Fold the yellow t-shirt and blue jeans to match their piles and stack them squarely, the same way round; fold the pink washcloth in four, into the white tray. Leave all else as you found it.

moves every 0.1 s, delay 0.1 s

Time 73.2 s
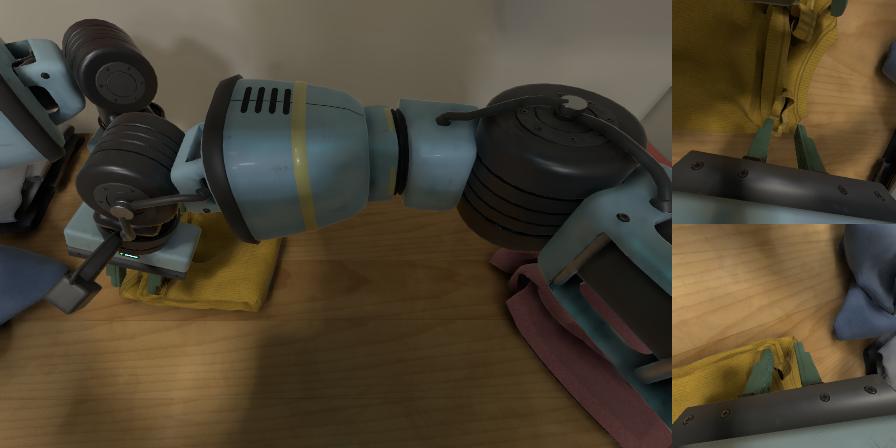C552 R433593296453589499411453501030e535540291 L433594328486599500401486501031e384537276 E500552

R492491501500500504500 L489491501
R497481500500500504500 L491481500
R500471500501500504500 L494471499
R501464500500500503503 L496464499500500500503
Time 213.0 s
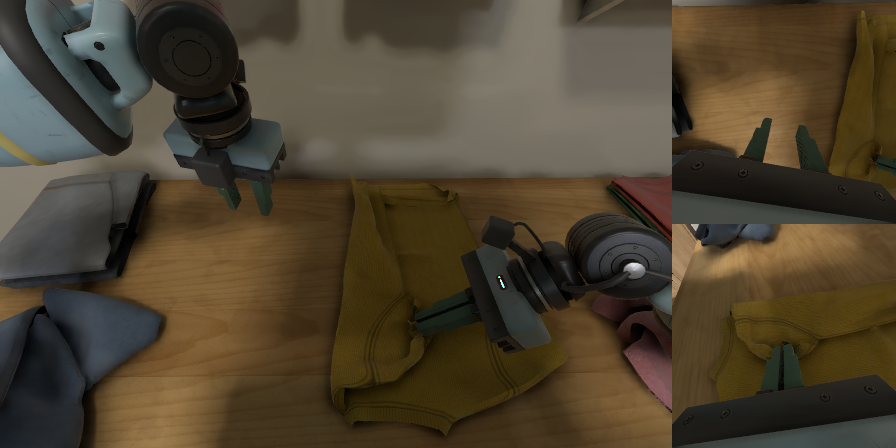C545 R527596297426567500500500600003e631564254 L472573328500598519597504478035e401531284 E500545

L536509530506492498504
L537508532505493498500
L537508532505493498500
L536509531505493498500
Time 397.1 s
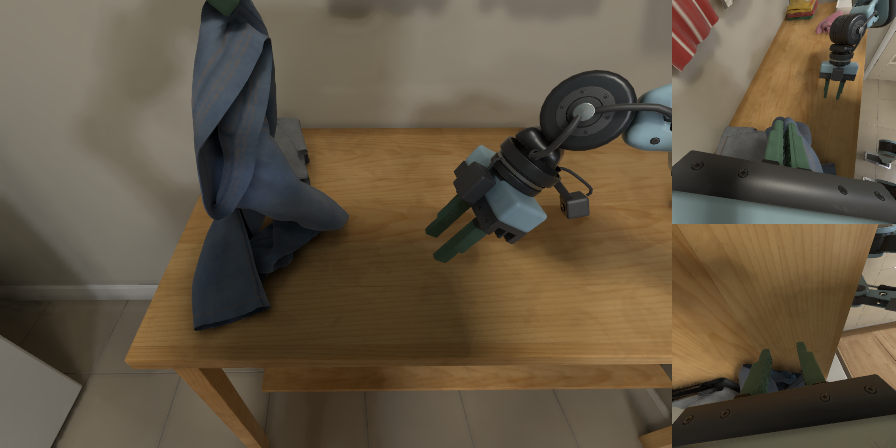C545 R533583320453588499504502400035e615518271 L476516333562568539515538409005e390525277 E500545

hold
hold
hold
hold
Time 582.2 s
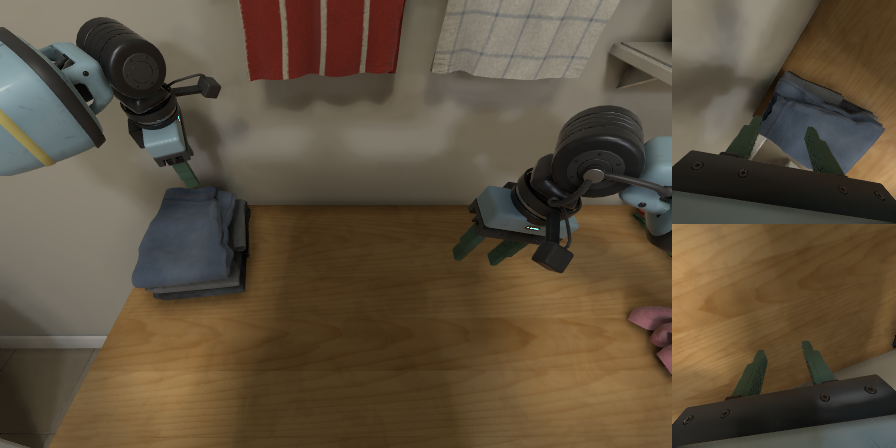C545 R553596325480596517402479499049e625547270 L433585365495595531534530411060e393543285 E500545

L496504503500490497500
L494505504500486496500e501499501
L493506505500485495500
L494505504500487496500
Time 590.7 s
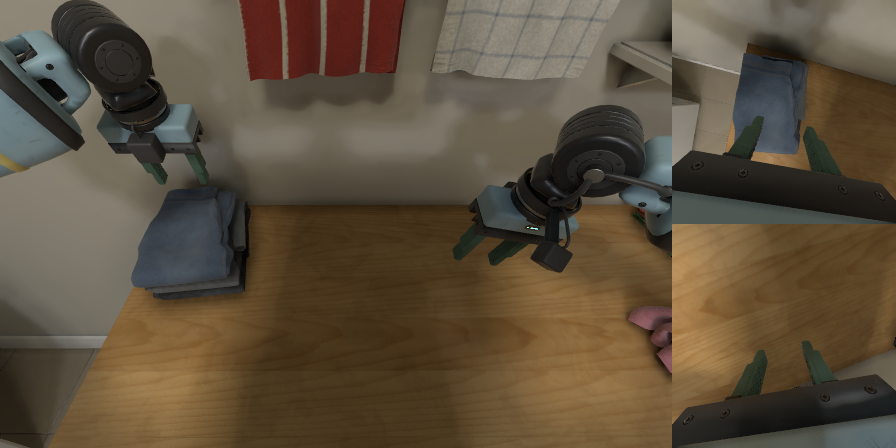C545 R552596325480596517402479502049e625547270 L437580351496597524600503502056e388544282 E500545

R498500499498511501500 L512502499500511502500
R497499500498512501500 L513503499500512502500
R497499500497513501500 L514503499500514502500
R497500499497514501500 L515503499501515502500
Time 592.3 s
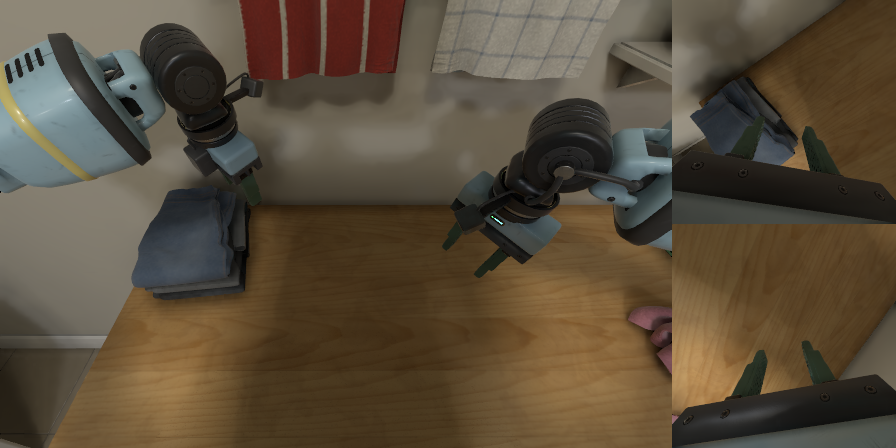C545 R548595324486598515434480572049e620546275 L461584350504597526570516430053e399545288 E500545

R498500500499510500500 L510502499500510501500
R498499499498509501500 L510502499500510502500
R498499499498509501500 L510502500500510502500
R498500500498510501500 L511502500501509501500
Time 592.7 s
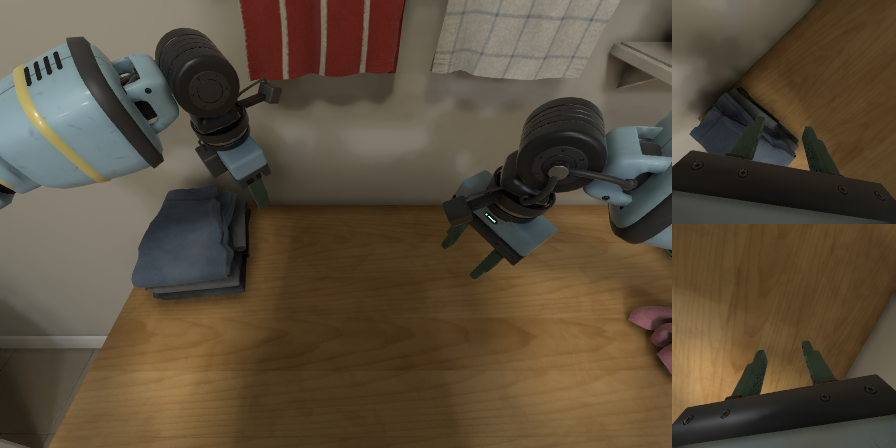C545 R547595323487598514446481582049e619546276 L465585349505597526558518421053e402545289 E500545

R498500500498510501500 L511502499501509501500
R498500499498510501500 L510502499500510502500
R498500499498510501500 L510502500500510502500
R498500500498510501500 L511502500500510502500
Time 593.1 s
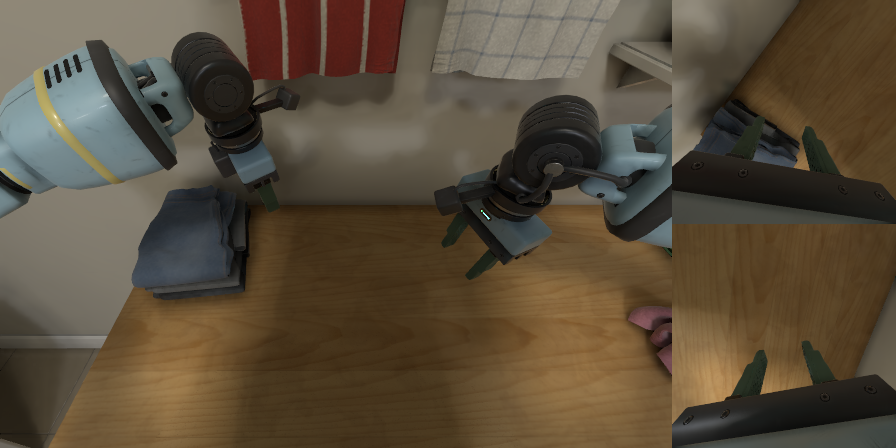C545 R546595323488598513459483590049e618546277 L470586349507597525545520413053e404545290 E500545

R498499500498509500500 L510502499500510502500
R498499499498509500500 L510502499501510501500e505497502
R497499499498510501500 L511502499501510501500
R498500499498510501500 L511502499500510502500
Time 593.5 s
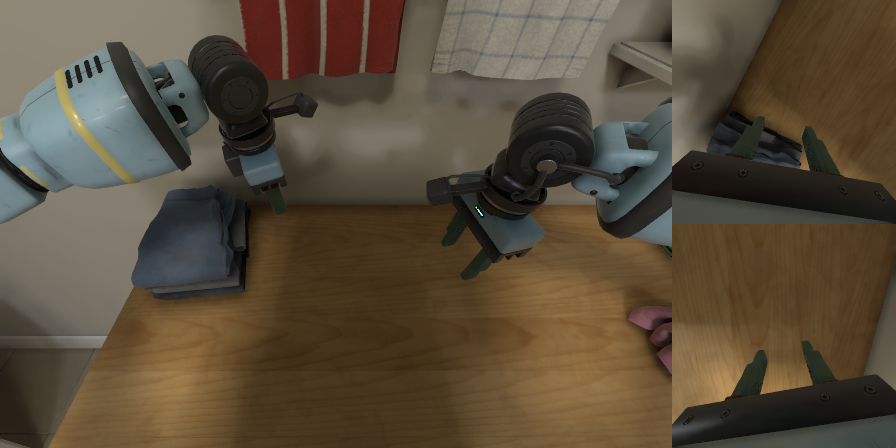C545 R545594323489599512473486595049e617546278 L474587349508597525531521407053e407545291 E500545

R498500499498510501500 L510502500500510502500
R498500500498510501500 L510502500500510501500
R498500500498510501500 L510502499500510501500
R498500499498509501500 L510502499501510502500
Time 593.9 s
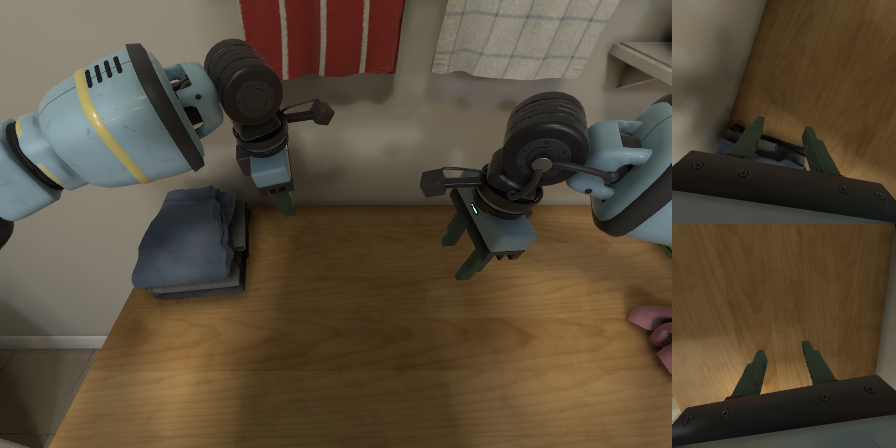C545 R544594323489599511488488599049e616547279 L479588349509597523516522404053e410545293 E500545

R498499499498509501500 L511502500501510502500
R498499500498509500500 L511502500500509501500
R498500500498510500500 L510502499500509501500
R498500499499509501500 L509502499501510502500
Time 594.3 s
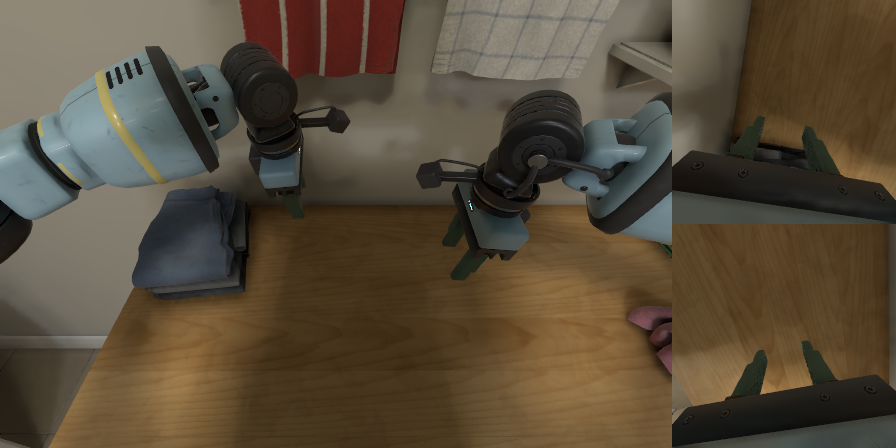C545 R543594323490599509503491600049e615547280 L484589349510597522501522403053e414545294 E500545

R498500499499510501500 L510502499501510502497
R497499499497513501500 L514502500500513502500
R496499500496516501500e497497503 L517503499500516503500
R496500500497517502500e498496502 L518504499501517503500
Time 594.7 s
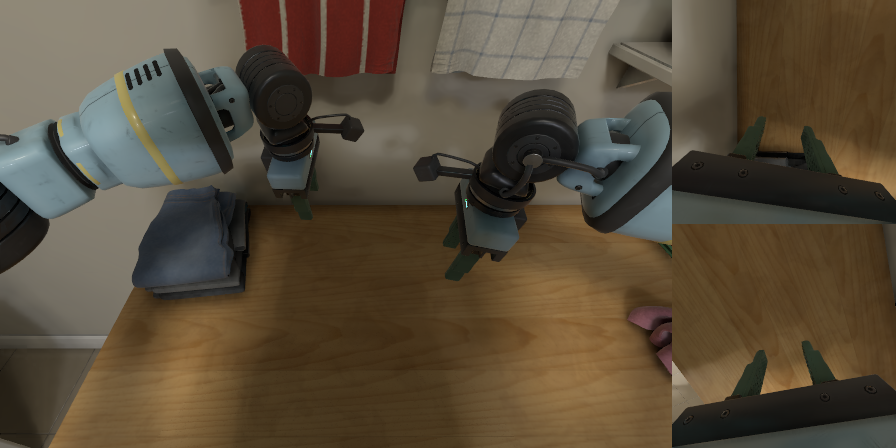C545 R542594322490599508519494598049e614547281 L489590349511597521483523404050e418546295 E500545

R497499499497516502500 L518504499501517503500
R497499498497515501500 L517503499501516502500
R497500499497515501500 L516503499500515502500e515497502
R496500499497515501500 L515503499500515502500
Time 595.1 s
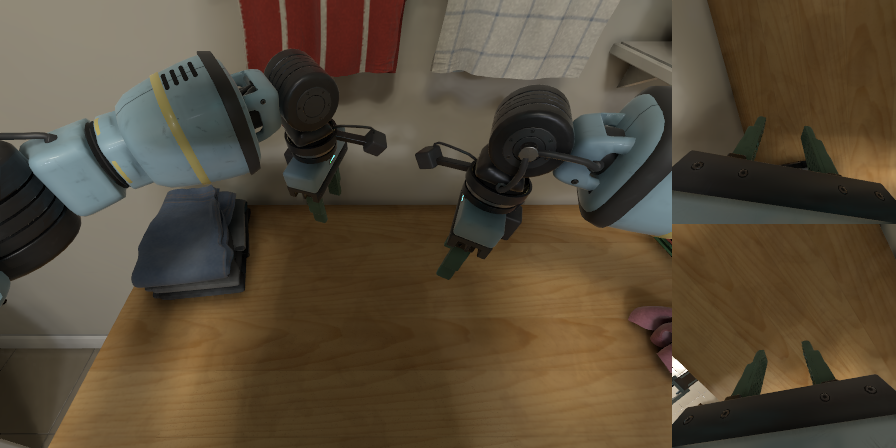C545 R541593322489599506543500590049e613546281 L496591348512597519459522412050e425546296 E500545

R497500499497514501500 L514502500501514502500
R498500499497512501500 L514503499501512502500
R498499500498511501500 L513503499501511502500
R498499500498510501500 L511502499500511502500
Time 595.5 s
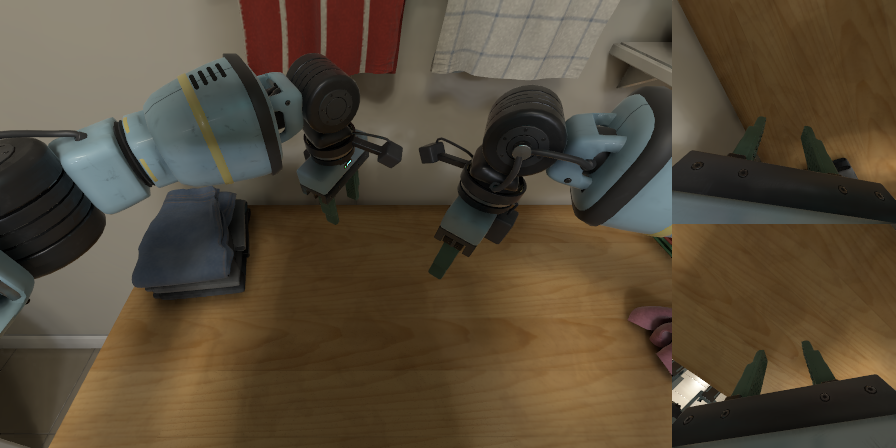C545 R539594321488599503561505579049e612546282 L503593348513598517440521423050e431545297 E500545

R498500500498509501500 L509502499500509502500
R498500500499505500500 L505501500501505501500
hold
hold
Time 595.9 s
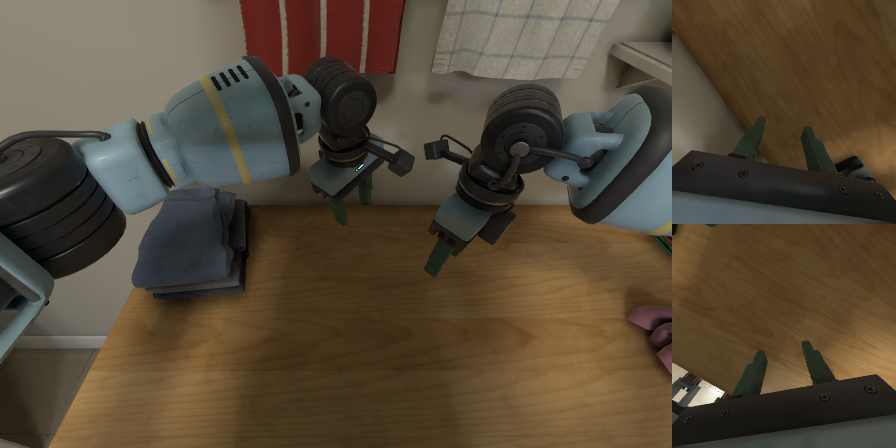C545 R538594321488599502570507571049e611546282 L506594348512598516430519431050e435545297 E500545

hold
hold
B499498498
B498494496
B496489492
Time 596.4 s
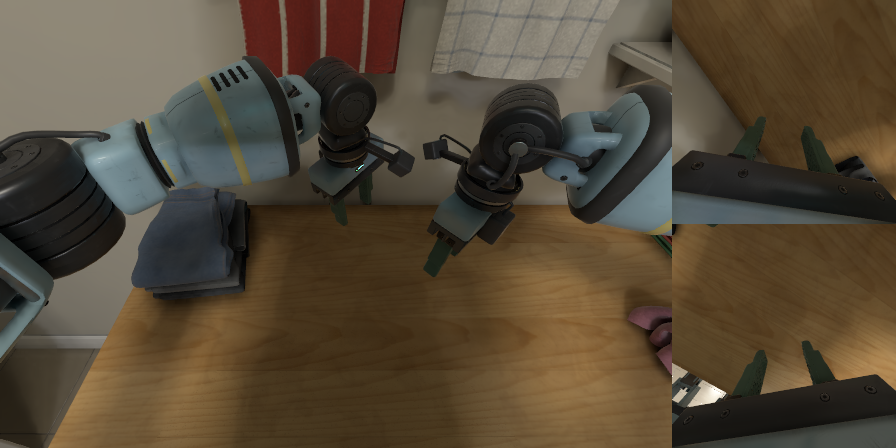C545 R538593321488599502570507571049e612546282 L507594348512598516430520431050e435545297 E500545

R502500499 B494485489
B492481486
B491478484
B489475481
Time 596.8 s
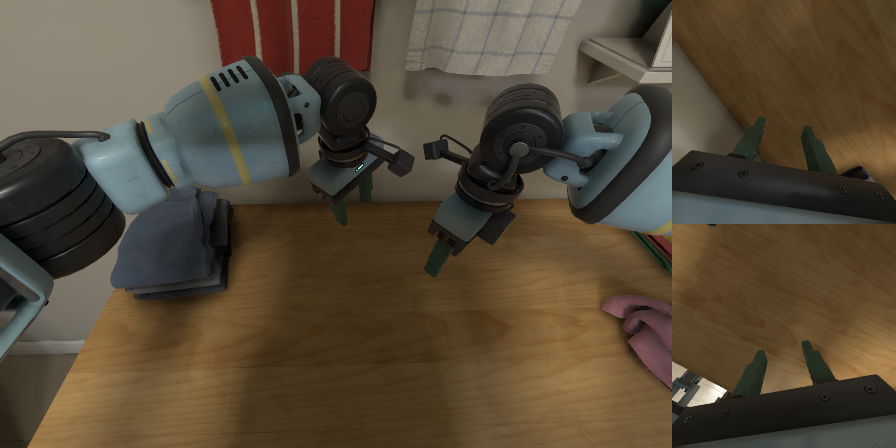C545 R539593321488599502570507571049e611546282 L507594348512598516430520431050e435545297 E500545

B488472479
B487469477
B487466476
B486464474
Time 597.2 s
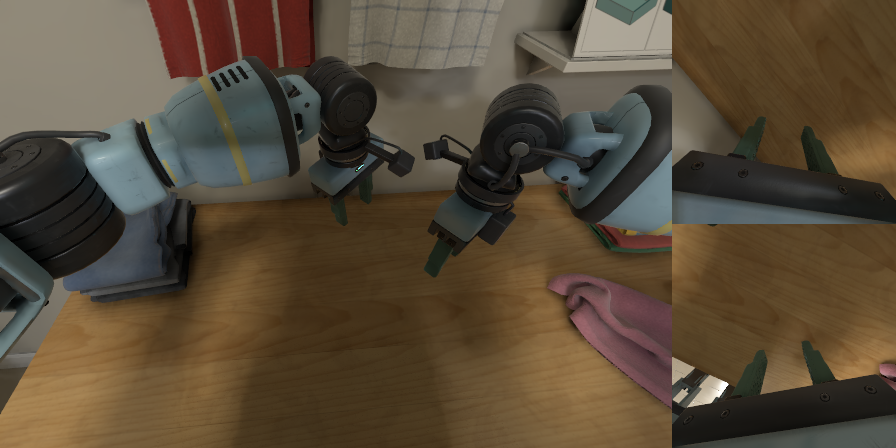C545 R539593321488599502570507571049e612546282 L507593348512598516430520431050e435545297 E500545

B485464473
B484464472
B484463472
B485463473
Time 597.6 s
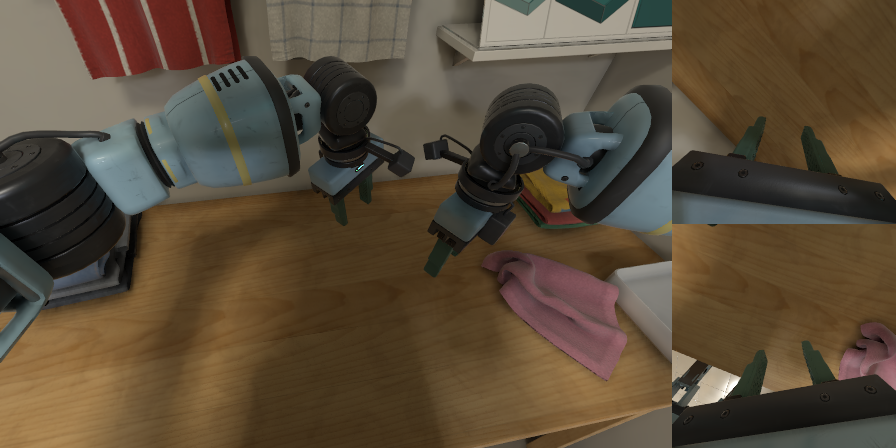C545 R538593321488599502570507571049e611546282 L506594348512598516430520431050e435545297 E500545

B485464474
B486465474
B486467475
B487470477
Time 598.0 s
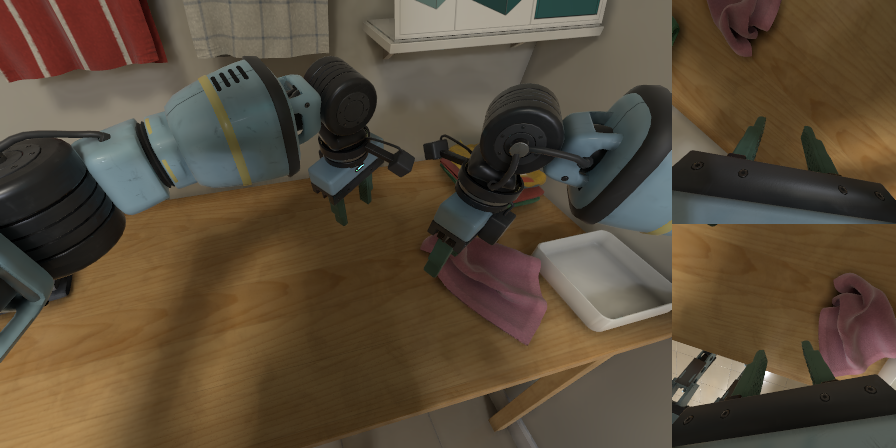C545 R538594321488599502570507571049e611546282 L506594348512598516430520431050e435545297 E500545

B488472479
B490474481
B491478484
B493482487
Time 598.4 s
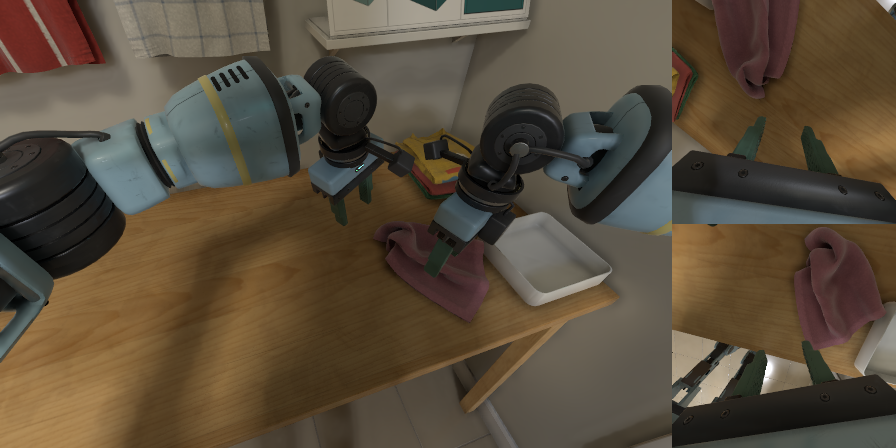C545 R538593321488599502570507571049e611546282 L506593348512598516430520431050e435545297 E500545

B494486489
B496490492
B498494496
hold
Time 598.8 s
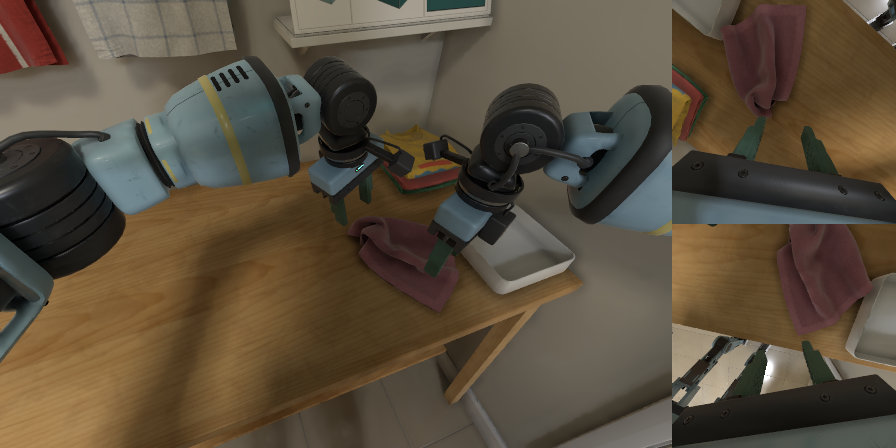C545 R538593321488599502570507571049e611546282 L506593348512598516430520431050e435545297 E500545

R499500501
hold
hold
hold
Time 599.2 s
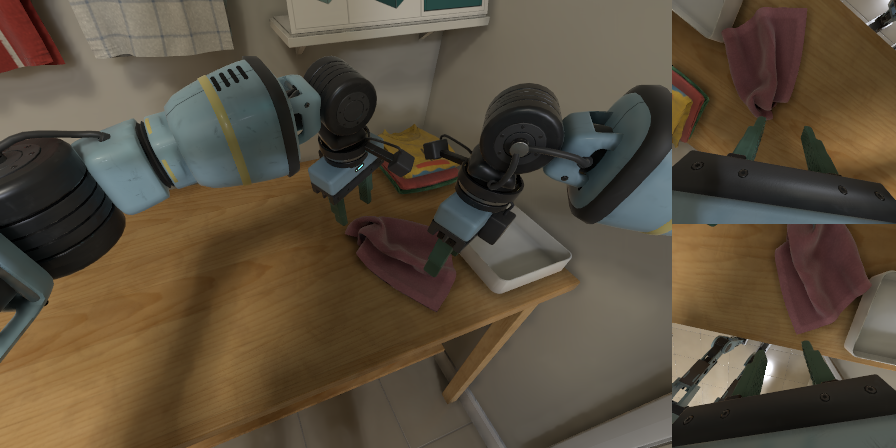C545 R539593321488599502570507571049e612546282 L506593348512598516430520431050e435545297 E500545

R501505500501499500500 L501505500500501501500
R501510501 L501510501500502501497
R502513501502498499500 L502513501500503502500
R503514501502498498496 L502514502500504502500
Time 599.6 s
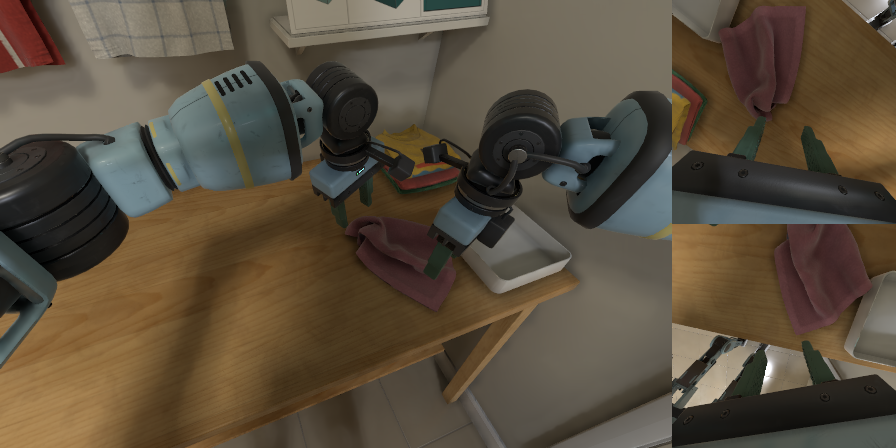C545 R539595321488599503570506572049e612547282 L507596348511598516429519432050e436546297 E500545

R503516501502497499500 L503515502499504502500
R503517501503497499500 L503516502499504503496
R503517501503497499500 L503518501500505503500
R503518501503497499496 L502519501500505503500
